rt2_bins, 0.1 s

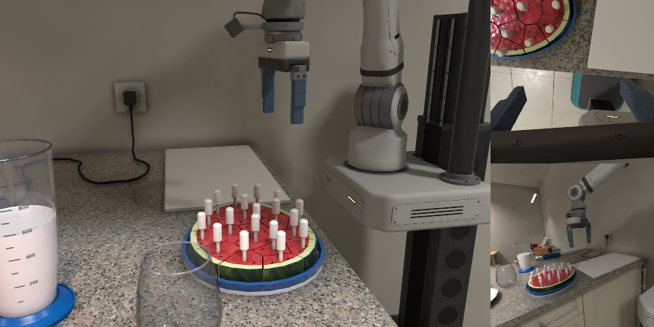R 386 272 195, 0 0 -100, 18 -98 0, 110. Camera 581 1024 323, -16 -95 -28, -99 17 -1

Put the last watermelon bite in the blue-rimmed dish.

1 128 128 128 128 128 128 0
